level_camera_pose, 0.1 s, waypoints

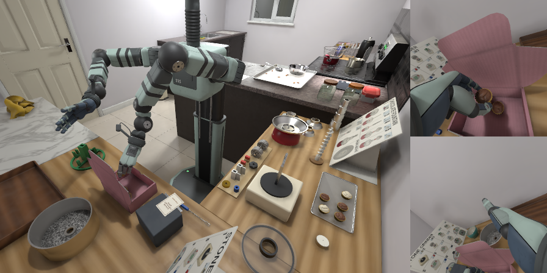R -405 334 565, 69 10 -72, -73 11 -68, 24, tips 47 87 62, 22 119 83, 4 128 86, -15 121 82. L -312 537 510, -41 91 -6, -4 5 100, 18, tips 13 -18 104, 12 -60 105, 5 -36 58, -8 -35 51. Base. Camera 651, 1 58 81, 100 -2 0
R399583391569510428427511432024t500500500i500500500m500500500r500500500 L422634377459591494496505600018t500500500i500500500m500500500r500500500 B500500500

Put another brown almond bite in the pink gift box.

R399584391569511428427510432024t500499501i500502497 L410638382460591497503504600004t501494499i501505499m500500501
